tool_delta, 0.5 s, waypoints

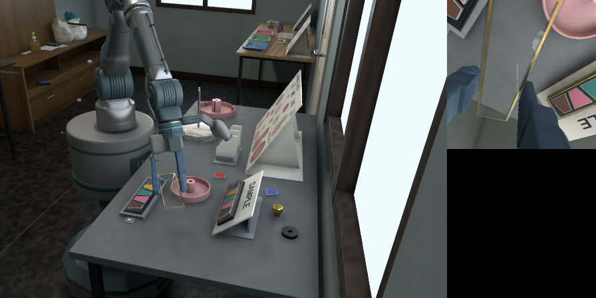R -85 552 862, 20 91 -37, 95 -10 28, 52. Base. Camera 648, 2 45 89, 100 -5 0

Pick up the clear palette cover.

R589446480511503538489 B500500500
